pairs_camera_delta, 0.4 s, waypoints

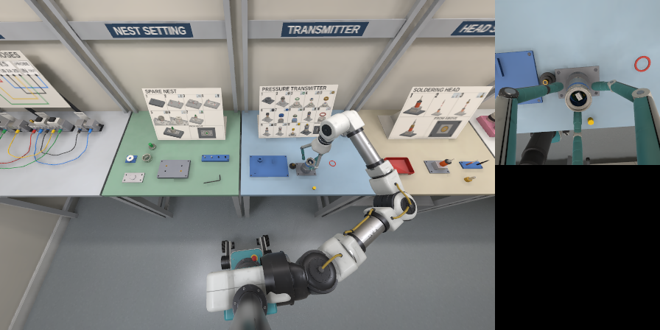R 330 -16 931, 1 45 89, 83 50 -26, 56, tips 0 -35 199, 30 17 199, -29 17 199. Base. Camera 1777, -1 -45 -90

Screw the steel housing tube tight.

position x=+0 y=+0 z=-1 rotation rx=-0.4 ry=-29.1 rz=-58.2 grip=+1 thumb thumb_x=+0 thumb_y=+0 thumb_z=+0 index index_x=+0 index_y=+0 index_z=+0 middle middle_x=+0 middle_y=+0 middle_z=+0
